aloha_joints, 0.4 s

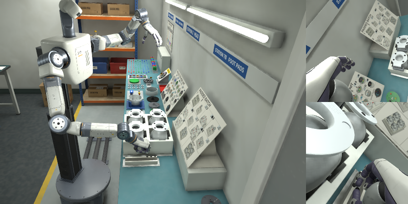R joints 23 33 -37 79 45 -42 -9, 591 -217 58, 6 3 -100, 87 49 7, 0, tips 17 34 106, 19 56 108, 7 43 71, -10 40 63, -21 39 57. L joints 80 72 -38 111 92 -95 15, 471 343 572, 0 0 -100, -93 38 0, 96, tips 15 21 118, 21 -114 119, 4 -115 121, -13 -115 117, -28 -113 96. Torso joints 862. Base. Camera 858 -1173 929, -20 86 -47, 97 24 4
[1.390, 1.258, -0.666, 1.931, 1.607, -1.653, 0.270, 1.00, 0.015, 0.021, 0.118, 0.021, -0.114, 0.119, 0.004, -0.115, 0.121, -0.013, -0.115, 0.117, -0.028, -0.113, 0.096, 0.407, 0.570, -0.637, 1.381, 0.793, -0.740, -0.158, 0.00, 0.017, 0.034, 0.106, 0.019, 0.056, 0.108, 0.007, 0.043, 0.071, -0.010, 0.040, 0.063, -0.021, 0.039, 0.057, 0.862, 0.000, 0.000, 0.000]

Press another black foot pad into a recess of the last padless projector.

[1.390, 1.258, -0.666, 1.930, 1.607, -1.652, 0.270, 1.00, 0.015, 0.021, 0.118, 0.021, -0.115, 0.118, 0.004, -0.116, 0.120, -0.013, -0.115, 0.117, -0.028, -0.113, 0.096, 0.450, 0.664, -0.582, 1.662, 0.786, -0.984, 0.003, 0.00, 0.017, 0.035, 0.106, 0.018, 0.054, 0.107, 0.007, 0.043, 0.072, -0.010, 0.040, 0.064, -0.021, 0.039, 0.057, 0.862, 0.000, 0.000, 0.000]
